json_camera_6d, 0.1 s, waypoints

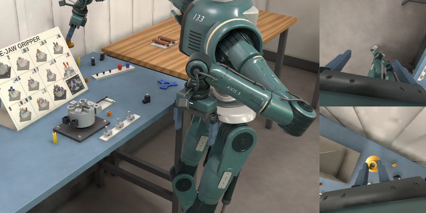R -416 -318 2132, -43 80 41, -9 -49 87, 24. L 99 74 1331, -2 87 49, -75 -34 57, 110. Base. Camera 945, 3 -87 -48
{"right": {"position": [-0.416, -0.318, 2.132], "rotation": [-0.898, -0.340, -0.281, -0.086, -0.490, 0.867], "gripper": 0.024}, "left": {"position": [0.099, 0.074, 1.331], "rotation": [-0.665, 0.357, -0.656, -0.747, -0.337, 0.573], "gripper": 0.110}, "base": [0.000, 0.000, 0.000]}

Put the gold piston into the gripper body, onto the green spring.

{"right": {"position": [-0.366, -0.307, 2.116], "rotation": [-0.899, -0.343, -0.273, -0.079, -0.485, 0.871], "gripper": 0.019}, "left": {"position": [0.099, 0.075, 1.332], "rotation": [-0.665, 0.357, -0.657, -0.747, -0.337, 0.573], "gripper": 0.110}, "base": [0.000, 0.000, 0.000]}
